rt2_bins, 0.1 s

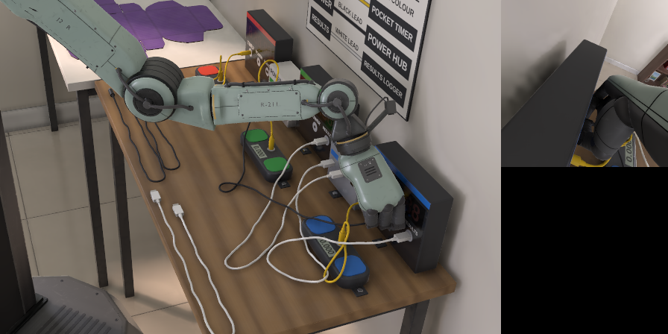R 806 188 840, 10 27 -96, 72 -69 -12, 0, tips 19 44 129, 24 66 132, 8 54 76, -14 52 67. Base. Camera 1005 -901 1702, -34 75 -57, 90 43 4

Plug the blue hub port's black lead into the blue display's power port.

0 129 129 128 128 128 128 254 128 128 128 128 128 128 128 128 128 128 128 128 128 128 128
